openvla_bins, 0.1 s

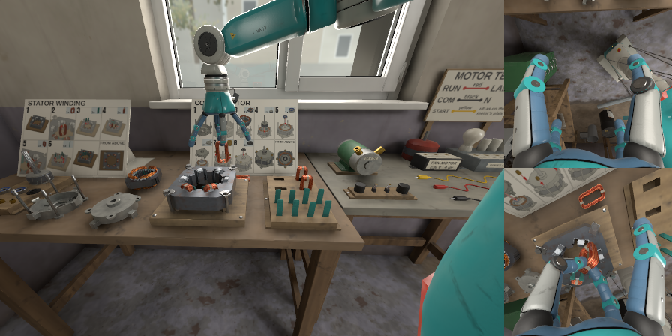R -85 -75 468, -1 90 45, 36 42 -83, 6, tips 0 -11 122, 79 0 120, 0 9 122, -79 0 120. L -382 -153 23, 0 90 44, 75 -29 59, 126, tips 0 73 123, 73 0 123, 0 -73 123, -73 0 123. Head -41 26. Camera 292, 0 -90 -44

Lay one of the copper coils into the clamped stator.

114 136 128 128 122 126 0 128 128 128 126 128 129 128 128 128 130 128 129 128 128 128 128 128 128 255 128 128 128 128 128 128 128 128 128 128 128 128 128 128
